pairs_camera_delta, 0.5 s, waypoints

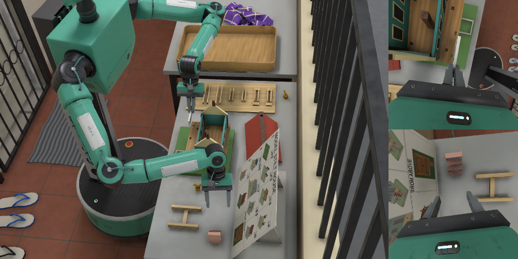R 90 279 1779, 7 89 44, -100 4 8, 66. L -12 -85 2039, 3 87 50, -99 -6 16, 5. Base. Camera 1595, -8 -67 -74

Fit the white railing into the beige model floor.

R: position x=+0 y=+0 z=+0 | L: position x=+0 y=+43 z=-9 rotation rx=-0.5 ry=+0.2 rz=-0.2 grip=-5 | base forward=+0 left=+0 turn_left=+0.0
